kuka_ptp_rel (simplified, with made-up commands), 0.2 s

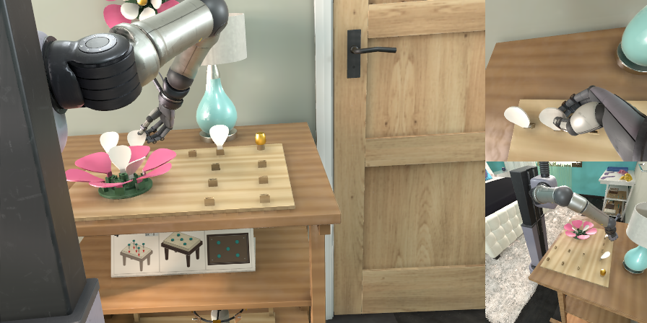R joints 114 38 35 81 -25 -33 48, 610 -117 872, -20 81 -55, 69 -28 -67, 8, tips 13 29 104, 17 49 105, 3 51 105, -11 51 102. Torso joints 747. Base. Camera -649 -340 1237, 94 -3 -35, -6 -100 -7

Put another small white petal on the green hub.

PTP_REL {A1 -0.09, A2 -0.07, A3 0.07, A4 -0.15, A5 0.03, A6 -0.05, A7 -0.01}
GRIP(1.0)
SET_thumb({thumb_x 0.1, thumb_y 1.4, thumb_z 0.4})
SET_index({index_x 0.2, index_y -4.1, index_z 0.4})
SET_middle({middle_x 0.0, middle_y -3.2, middle_z 0.0})
SET_ring({ring_x 0.0, ring_y -3.5, ring_z 0.0})
